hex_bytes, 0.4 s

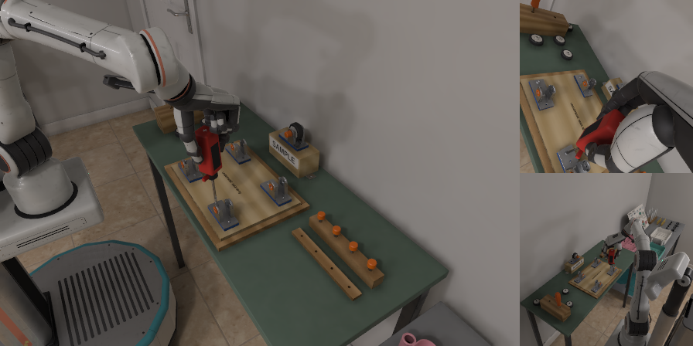R -129 462 671, 5 100 -1, 42 -1 91, 35, tips 31 37 177, 33 95 178, 8 92 178, -15 61 80, -31 59 72. Base. Camera 665, -2 62 78, 100 3 0

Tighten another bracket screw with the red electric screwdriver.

8077FE7D17DD804631DB67C27F680C800800800800800800800800800800800800800800800
